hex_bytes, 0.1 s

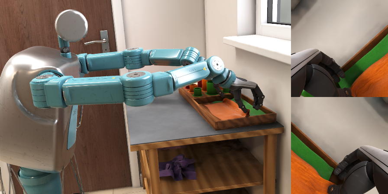R 345 386 1087, 23 97 3, 96 -24 14, 24, tips 15 27 125, 21 67 125, 4 67 125. L 313 385 1295, 24 97 4, -96 24 -14, 24, tips 15 -27 124, 21 -66 125, 4 -66 125. Base. Camera 442, -2 28 96, 100 9 0

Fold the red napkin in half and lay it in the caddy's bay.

7F88217C2800800800BF38008008008008008008008008008027EB7C5800800800BDF800800800800800800800800800800800800
